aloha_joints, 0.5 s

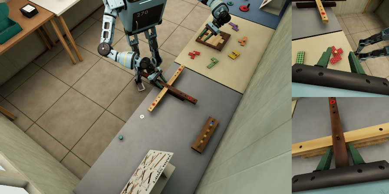R joints 66 36 -66 91 -146 42 30, 620 -139 62, 67 37 -65, 49 -87 1, 48. L joints 43 62 -22 98 -67 83 -73, 435 315 165, -1 -77 -64, -100 1 0, 48. Torso joints 468. Base. Camera 1302 -566 1240, -47 19 -86, 44 90 -4
[0.752, 1.075, -0.381, 1.705, -1.174, 1.447, -1.272, 0.43, 1.159, 0.637, -1.150, 1.597, -2.541, 0.728, 0.523, 0.43, 0.468, 0.000, 0.000, 0.000]

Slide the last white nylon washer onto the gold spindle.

[0.751, 1.075, -0.380, 1.706, -1.174, 1.446, -1.272, 0.43, 1.179, 0.693, -1.125, 1.699, -2.499, 0.784, 0.525, 0.43, 0.468, 0.000, 0.000, 0.000]
